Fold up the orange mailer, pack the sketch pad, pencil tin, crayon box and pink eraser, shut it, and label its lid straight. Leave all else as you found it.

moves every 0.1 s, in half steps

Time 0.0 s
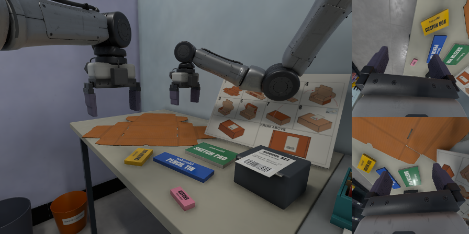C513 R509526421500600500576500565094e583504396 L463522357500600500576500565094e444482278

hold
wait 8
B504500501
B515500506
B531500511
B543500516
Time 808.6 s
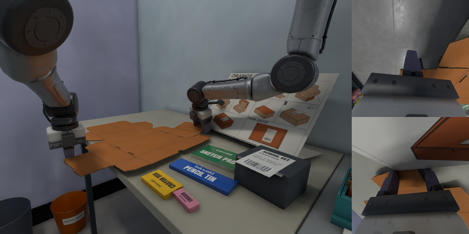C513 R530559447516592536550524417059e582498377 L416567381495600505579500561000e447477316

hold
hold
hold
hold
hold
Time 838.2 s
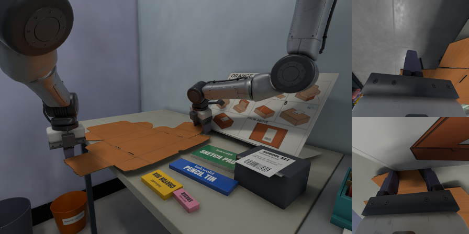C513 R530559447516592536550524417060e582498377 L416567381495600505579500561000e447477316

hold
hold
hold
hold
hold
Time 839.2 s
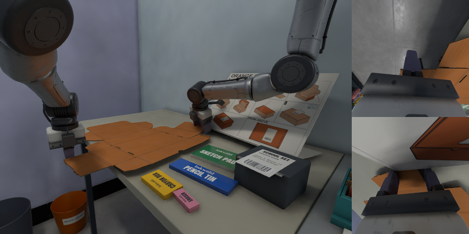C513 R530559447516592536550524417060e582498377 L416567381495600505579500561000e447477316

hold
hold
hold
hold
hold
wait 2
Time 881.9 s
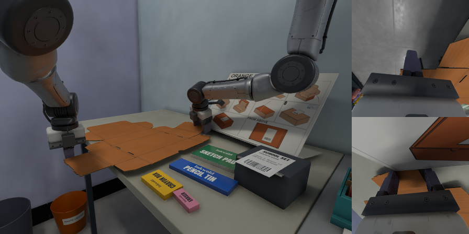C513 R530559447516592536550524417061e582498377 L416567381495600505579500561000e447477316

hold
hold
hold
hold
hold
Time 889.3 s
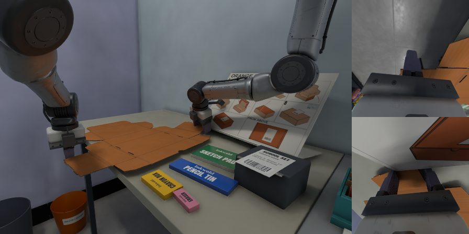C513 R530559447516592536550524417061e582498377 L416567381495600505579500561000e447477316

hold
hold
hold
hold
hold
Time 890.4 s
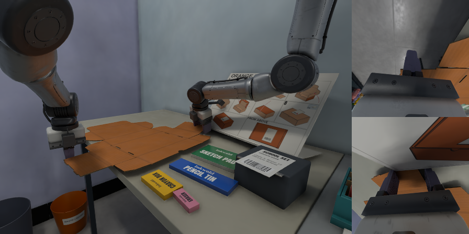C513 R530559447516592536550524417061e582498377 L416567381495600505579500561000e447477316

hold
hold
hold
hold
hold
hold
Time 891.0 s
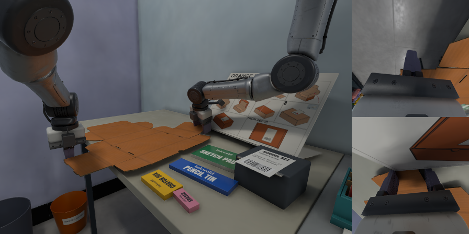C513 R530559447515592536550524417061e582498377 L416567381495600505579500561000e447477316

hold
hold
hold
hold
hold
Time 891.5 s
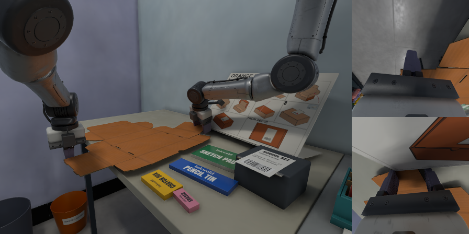C513 R530559447516592536550524417061e582498377 L416567381495600505579500561000e447477316

hold
hold
hold
hold
hold
hold
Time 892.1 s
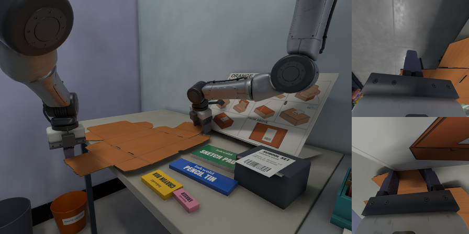C513 R530559447516592536550524417061e582498377 L416567381495600505579500561000e447477316

hold
hold
hold
hold
hold
hold
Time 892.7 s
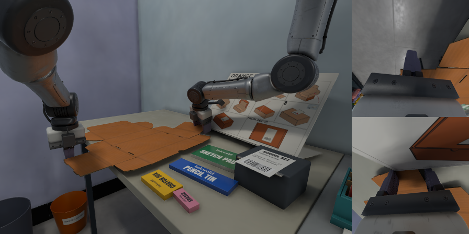C513 R530559447516592536550524417061e582498377 L416567381495600505579500561000e447477316

hold
hold
hold
hold
hold
hold
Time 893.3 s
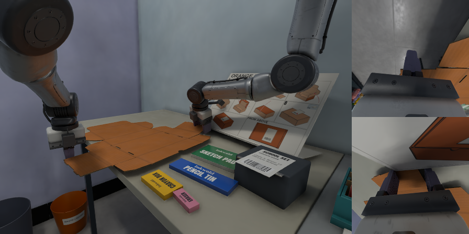C513 R530559447516592537550524417061e582498377 L416567381495600505579500561000e447477316

hold
hold
hold
hold
hold
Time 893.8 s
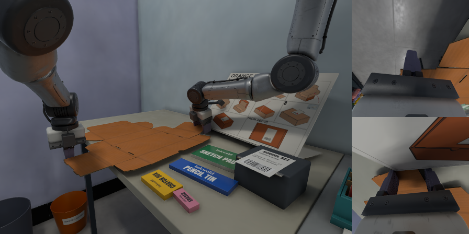C513 R530559447516592536550524417061e582498377 L416567381495600505579500561000e447477316

hold
hold
hold
hold
hold
hold
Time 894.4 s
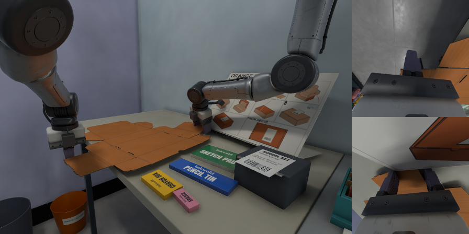C513 R530559447516592536550524417061e582498377 L416567381495600505579500561000e447477316

hold
hold
hold
hold
hold
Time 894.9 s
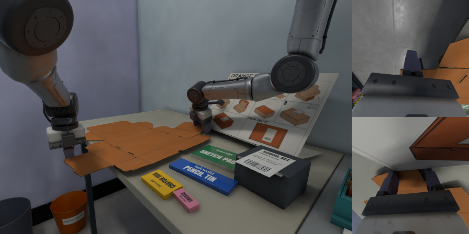C513 R530559447516592536550524417061e582498377 L416567381495600505579500561000e447477316

hold
hold
hold
hold
hold
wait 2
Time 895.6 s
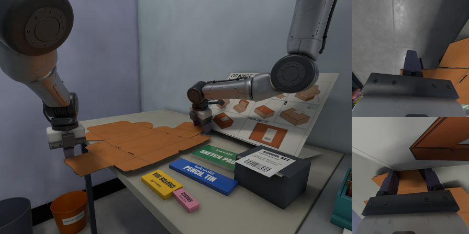C513 R530559447516592536550524417061e582498377 L416567381495600505579500561000e447477316

hold
hold
hold
hold
hold
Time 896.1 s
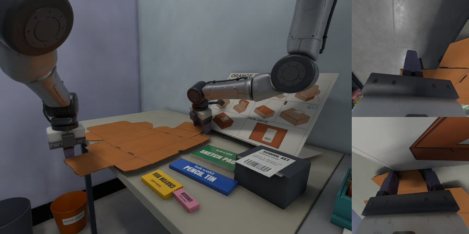C513 R530559447516592536550524417061e582498377 L416567381495600505579500561000e447477316

hold
hold
hold
hold
hold
hold
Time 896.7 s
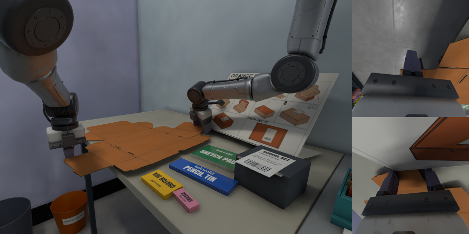C513 R530559447516592536550524417061e582498377 L416567381495600505579500561000e447477316

hold
hold
hold
hold
hold
hold
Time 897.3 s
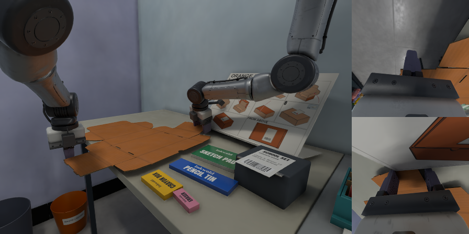C513 R530559447516592537550524417061e582498377 L416567381495600505579500561000e447477316

hold
hold
hold
hold
hold
hold
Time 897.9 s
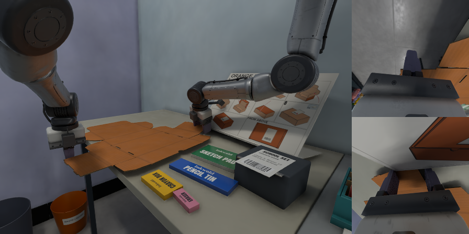C513 R530559447516592537550524417061e582498377 L416567381495600505579500561000e447477316

hold
hold
hold
hold
hold
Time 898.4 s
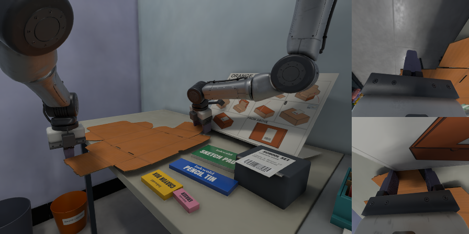C513 R530559447516592536550524417061e582498377 L416567381495600505579500561000e447477316

hold
hold
hold
hold
hold
hold
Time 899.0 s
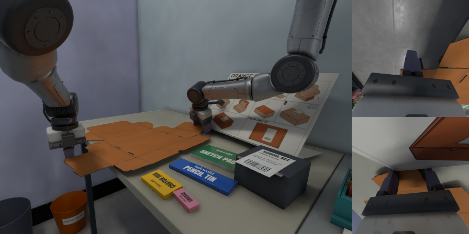C513 R530559447516592537550524417061e582498376 L416567381495600505579500561000e447477316

hold
hold
hold
hold
hold
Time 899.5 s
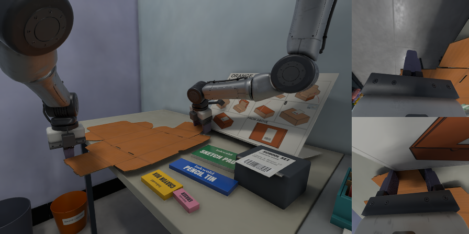C513 R530559447516592536550524417061e582498377 L416567381495600505579500561000e447477316

hold
R502502501501510504500
hold
R500502500503508503500
R500502500503506503500
R500502498
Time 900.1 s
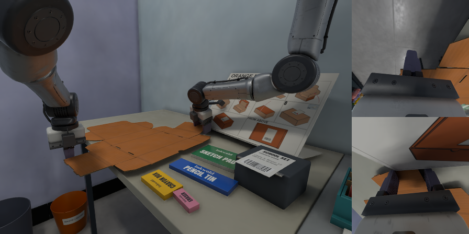C513 R530559447515591537551525418061e582498376 L416567381495600505579500561000e447477316

R500502498501506504500
R498502499501506504500
R498502499501504506500
hold
R498500499501506506500
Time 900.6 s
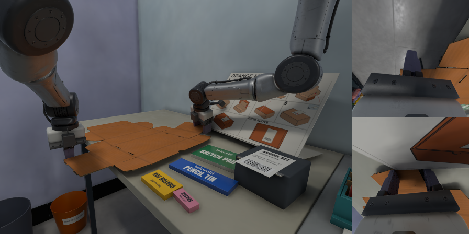C513 R530559447512592538554526420056e584498376 L416567381495600505579500561000e447477316

R498502499503508503460
R500504500499510502460
R501502504497510503462
R501502504497510503500
hold
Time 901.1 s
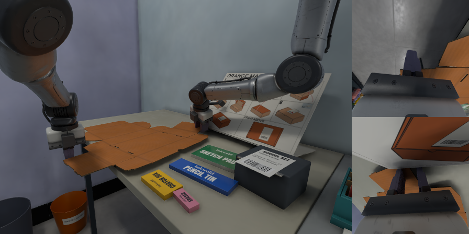C513 R530559446512591540553528420025e584498375 L416567381495600505579501561000e447477316

R503504505
hold
hold
hold
hold
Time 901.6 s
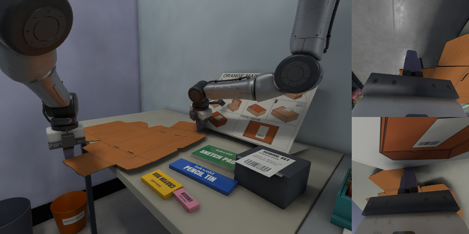C513 R529558446511592539551528419000e583498375 L416567381495600505579500561000e447477316

hold
hold
hold
hold
hold
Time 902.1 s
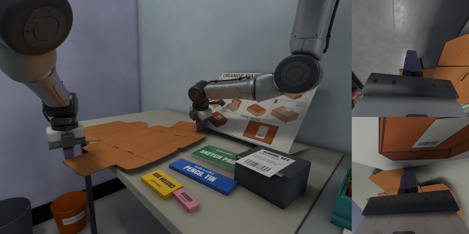C513 R529558446511592538550528418000e583498375 L416567381495600505579500561000e447477316

hold
hold
hold
hold
hold
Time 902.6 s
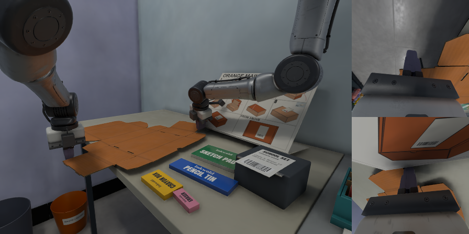C513 R529558446511592538550528418000e583498375 L415567381495600505579500561000e447477316

hold
hold
hold
hold
hold
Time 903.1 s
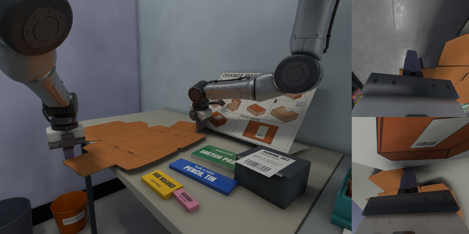C513 R529558446511592539550529418000e583498375 L416567381495600505579500561000e447477316

hold
hold
hold
hold
hold
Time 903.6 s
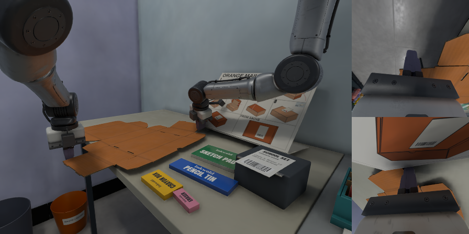C513 R529558446511592539550529418000e583498375 L416567381495600505579500561000e447477316

hold
hold
hold
hold
hold
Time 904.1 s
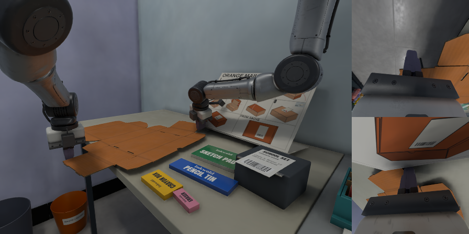C513 R529558446511592538550529418000e583498375 L416567381495600505579500561000e447477316

hold
hold
hold
hold
hold
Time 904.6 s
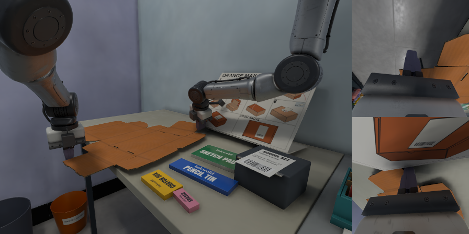C513 R529558446511592538550528418000e583498375 L416567381495600505579500561000e447477316

hold
hold
hold
hold
hold
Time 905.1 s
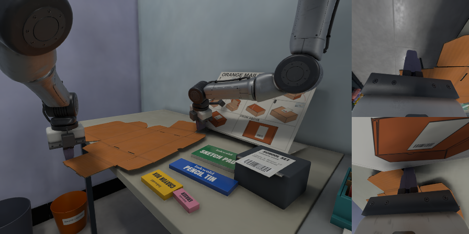C513 R529558446511592538550528418000e583498375 L416567381495600505579500561000e447477316

hold
hold
hold
hold
hold
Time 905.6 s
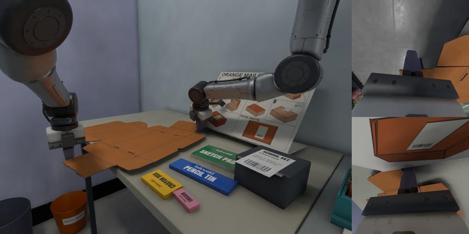C513 R529558446511592538550528418000e583498375 L416567381495600505579500561000e447477316

hold
hold
hold
hold
hold
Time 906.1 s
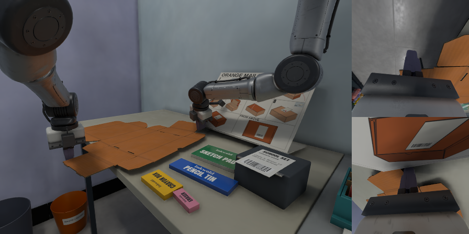C513 R529558446511592539550528418000e583498375 L416567381495600505579500561000e447477316

hold
hold
hold
hold
hold
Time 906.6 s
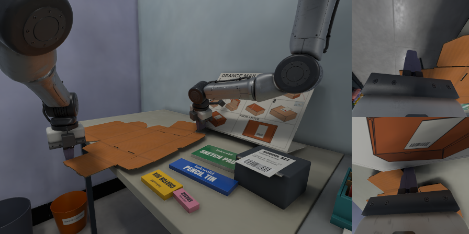C513 R529558446511592539550528418000e583498375 L416567381495600505579500561000e447477316

hold
hold
hold
hold
hold
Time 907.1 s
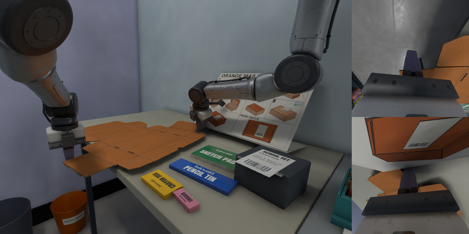C513 R529558446511592539550529418000e583498375 L416567381495600505579500561000e447477316

hold
hold
hold
hold
hold
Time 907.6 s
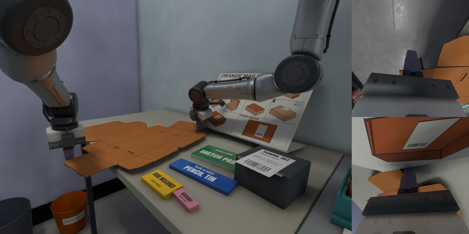C513 R529558446511592539550529418000e583498375 L416567381495600505579500561000e447477316

hold
hold
hold
hold
hold
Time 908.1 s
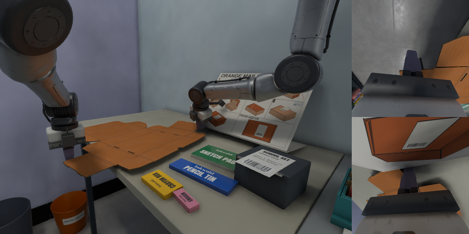C513 R529558446511592539550529418000e583498375 L416567381495600505579500561000e447477316

hold
hold
hold
hold
hold
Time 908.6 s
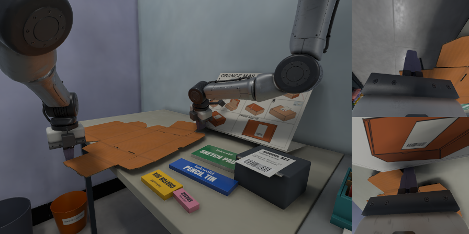C513 R529558446511591539550529418000e583498375 L416567381495600505579500561000e447477316

hold
hold
hold
hold
hold
